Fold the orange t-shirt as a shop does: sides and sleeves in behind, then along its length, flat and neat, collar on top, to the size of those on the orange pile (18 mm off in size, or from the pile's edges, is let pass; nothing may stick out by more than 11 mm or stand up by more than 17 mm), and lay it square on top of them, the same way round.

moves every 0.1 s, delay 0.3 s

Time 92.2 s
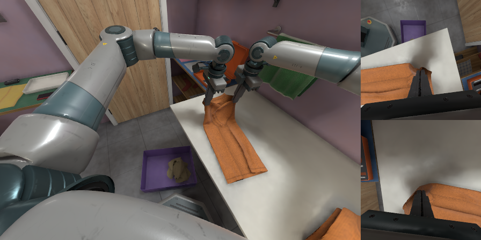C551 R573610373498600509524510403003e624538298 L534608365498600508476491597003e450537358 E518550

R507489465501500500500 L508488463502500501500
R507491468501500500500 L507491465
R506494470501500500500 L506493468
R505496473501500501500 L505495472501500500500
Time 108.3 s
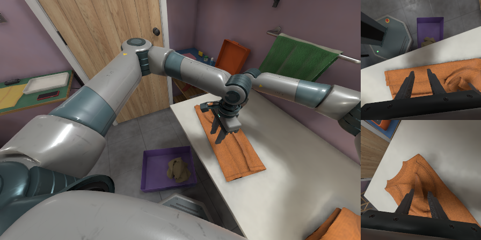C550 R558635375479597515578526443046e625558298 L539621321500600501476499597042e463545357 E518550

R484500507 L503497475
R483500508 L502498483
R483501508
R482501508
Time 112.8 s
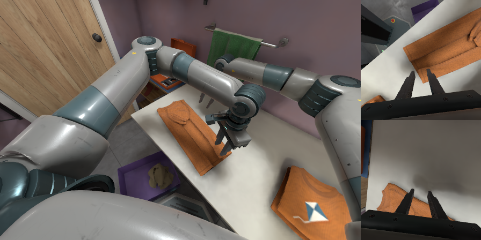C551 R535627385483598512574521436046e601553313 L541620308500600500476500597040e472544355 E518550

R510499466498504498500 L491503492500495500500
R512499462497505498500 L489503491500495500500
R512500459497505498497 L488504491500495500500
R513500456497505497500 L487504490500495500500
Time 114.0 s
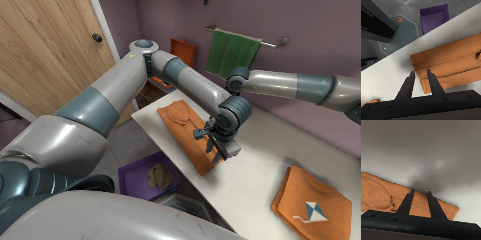C550 R546627350492599507565511424043e622549301 L531624301500600500461500592040e469546356 E518550

R513499455497506497500 L487505490500494500500
R512499458497505497500 L488503490500494500500
R511499460497505498497 L489503491500495500500
R510499464497504498500 L489503491500496500500
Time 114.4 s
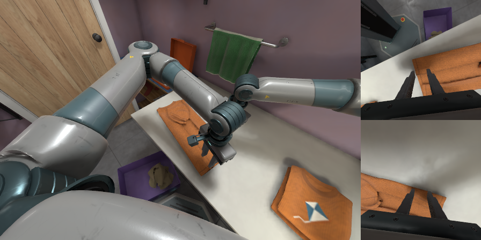C550 R551627335496600505560506420043e628547296 L527625297500600500455500589040e468547357 E518550

R509499468497504498500 L490503493500496500500
R507500473498503498500 L491503494
R506500477498503498500 L492502495500497500500
R503499484 L495501496
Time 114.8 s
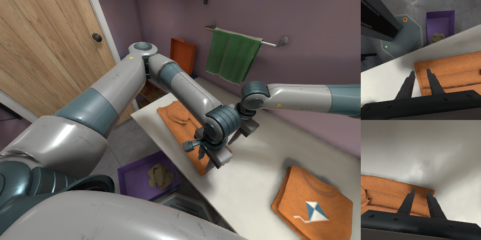C550 R554627323498600502555503417040e633546291 L524626295500600500450500587040e467548357 E518550

R502499491
R500499496
hold
hold
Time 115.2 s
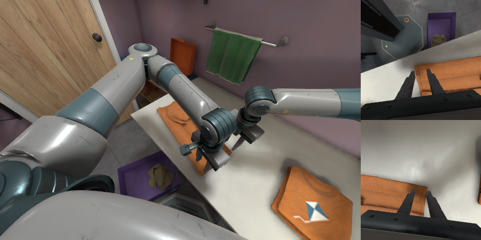C550 R556627317500600501553501415040e635546289 L522627293500600500447500585040e467549357 E518550

hold
hold
hold
R498499500
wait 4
R499502499 L499502499
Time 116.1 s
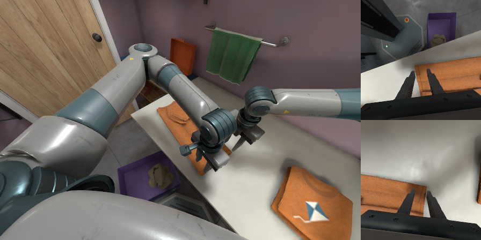C550 R556627316500600500553500415040e635546289 L522627293500600500447500585040e467549357 E518550

R499505499 L498505499
R498508500 L498509500
R498511500 L498511500
R497513500e498508503 L498513500
R497515499e498508503 L498514500
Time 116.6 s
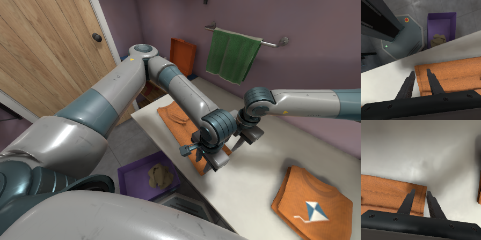C550 R556628316500600500553500415040e635546289 L522627293500600500447500585040e467550357 E518550

R497515500 L498516500501500501500
R497515500 L497516500
R497515500 L498515500
R498514500 L498514499
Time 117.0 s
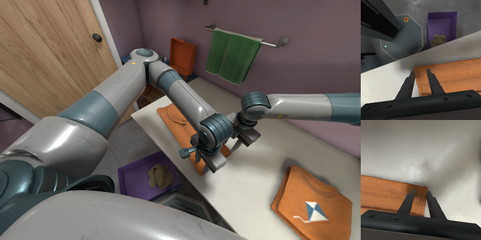C550 R556633316500600500553500415040e634549290 L521632294500600500447500585040e467553357 E518550

R498511500 L498512499
R498509500500500500500 L498509499
L498506500
hold
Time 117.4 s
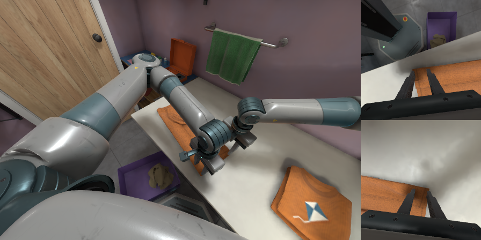C550 R555638317500600500553500415040e634552291 L521637294499600500447499585040e467557357 E518550

hold
hold
hold
hold
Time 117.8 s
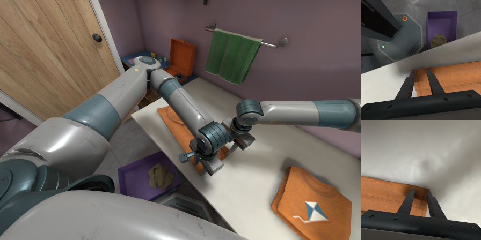C550 R555640317500600500553500415040e633554291 L520640294499600501447499585040e467559357 E518550

hold
R500500500 L500500499
R500501500 L500501499
R500502499 L500502499
R499503499 L499503499
L499503499
R499502499 L499503499
L499503500
L499503500
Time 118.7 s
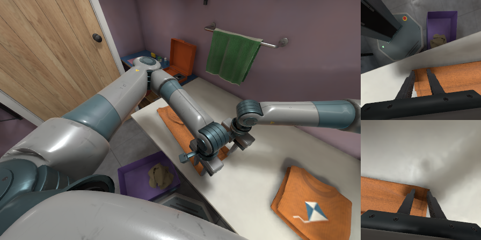C550 R555640317500600500553500415040e633555291 L521640294499600501447499585040e467560357 E518550

R499501499
hold
R499502500
R499502500500500500495 L499502499500500500495
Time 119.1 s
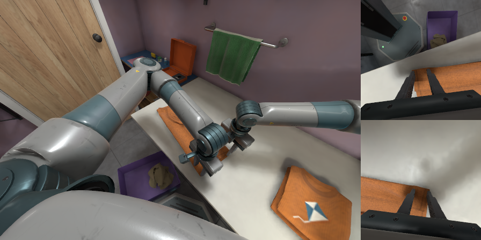C550 R555641317500600500553500415040e633555291 L521641294499600500447499585040e467561357 E518550

L499502500
R499501501500500500496 L498502501500500500492
R498501502 L497502502
R498502502500500500496 L497502503500500500497
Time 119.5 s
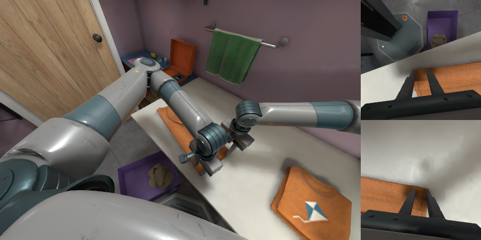C550 R555641317500600500553500415035e633555291 L521641294500600500447500585035e466561357 E518550

R497502503 L497501503
R497502503500500500496 L497502503500499500495
L497502503
R497501503500500500495 L497502503500499501496
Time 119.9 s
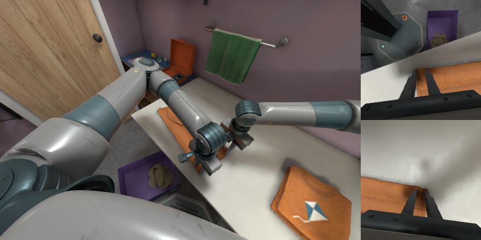C550 R555641318500600500553500415027e633555292 L520641295500600500448500585027e465561357 E518550

L497502503
R497502502500500500496 L497502503500500501496
R497502502 L497502503
R497502502500500500495 L497502503501500500495
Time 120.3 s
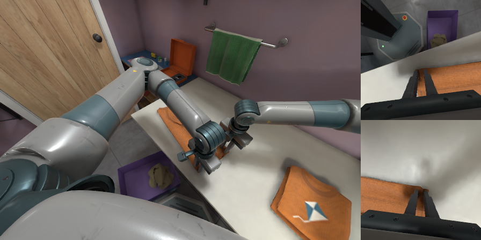C550 R554641319500600500553500415019e632555292 L520641295500600500447500585019e464561357 E518550

R497502503 L497502503
R498502503500500500497 L497502503500500500497
R498502503 L497502503
R498502502500500500497 L497502503500500501497
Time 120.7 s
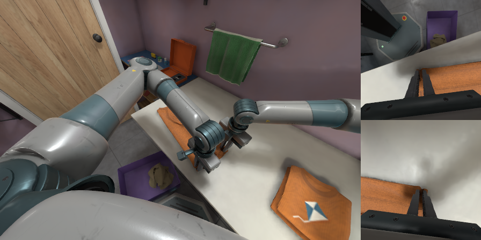C550 R554641319500600500553500415011e632555293 L519641296500600500447500585011e463561358 E518550

R498502502 L497502502
R498502501
hold
hold
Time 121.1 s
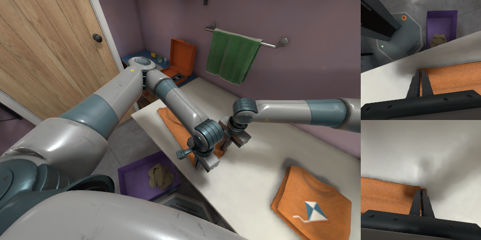C550 R553641320500600500553500415004e631556293 L519641297500600500447500585007e462560358 E518550

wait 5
R501499501501499500500 L500499501500499500500
R502495502501498500500 L503496501
R504493504501497500500 L506494501500498500500
R506492504 L508492500500497500500
R507493505500497500500 L510493500500497500500
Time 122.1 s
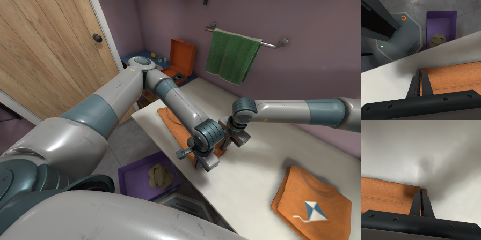C550 R553641320500600500553500415004e631556294 L519641297500600500447500585007e462560358 E518550

R508495505500496500500 L511496500500496500500
R509498506500495499500 L513498501500496500500
R510499506501495499500 L514499501500495500500
R511500507501495499500 L515499501500495500500
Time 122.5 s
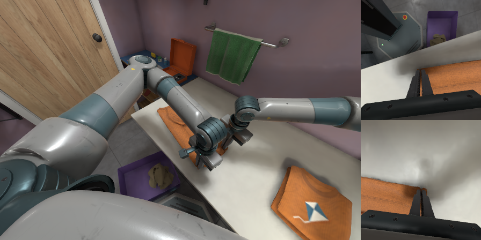C550 R555639321500600500555500417004e632554292 L521639297500600500445500583006e463559357 E518550

R512499507500495500500 L517500501500495500500
R513499508500494500500 L518500501500494500500
R514499509500493500500 L519500501500494500500
R514499509500493500500 L520499502500493499500
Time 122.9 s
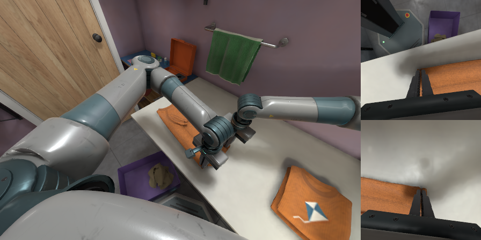C550 R558639324500600501559500420004e634553291 L525639298500600500441500580007e466559357 E518550

R515499509500493500500 L521499502500493499500
R515499510500493500500 L522499502500493499500
R515499510501493500500 L523500503500493500500
R516500511501493500500 L524500503501493500500
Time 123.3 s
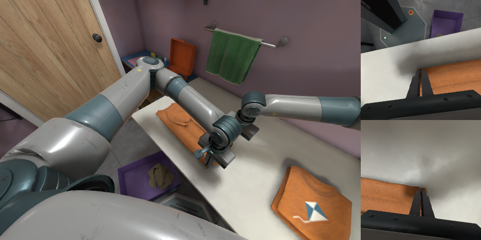C550 R562639326500600500565500424004e636553289 L531639299499600500436500576007e470559356 E518550

R516500511501492500500 L525499503501493500500
R517499511500492499500 L525499503501492500500
R517499510500492499500e504495496 L526499503500492499500
R517499510500492499500 L526499504500492499500
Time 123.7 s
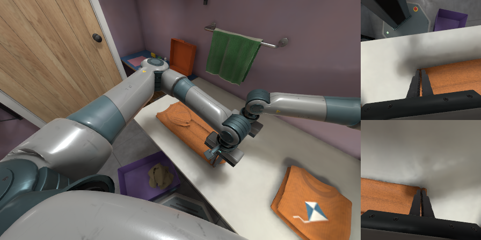C550 R567639330500600500570501429004e638553286 L539639300500600500430500571006e475560354 E518550

R517499510500492500500 L526499504500492499500
R518498511500492500500 L526499504500492500500
R518499511500493500500 L526500504500493500500
R518499511501493500500 L526500504500493500500
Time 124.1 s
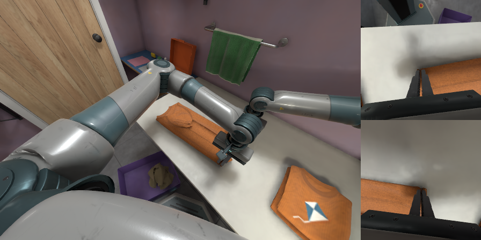C550 R573639333500600500576500435004e639552285 L547639301500600500424500565006e481560352 E518550

R517499510501493500500 L526499504500493499500
R517499510501493499500 L526499504500493499500e517499492
R517499509500493499500 L525499505500493499500
R517499509500493499500 L525499505501493499500
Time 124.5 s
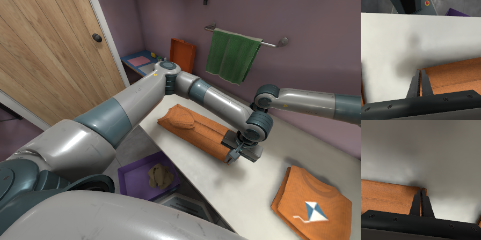C550 R578639337500600500581500441004e641551283 L555639302499600500419499559006e486561350 E518550

R516499509500493500500 L524499505501493500500
R516499509500494500500 L524499505501494500500
R515498508500494500500 L523499504500494500500
R514498508500495500500 L522499504500494499500
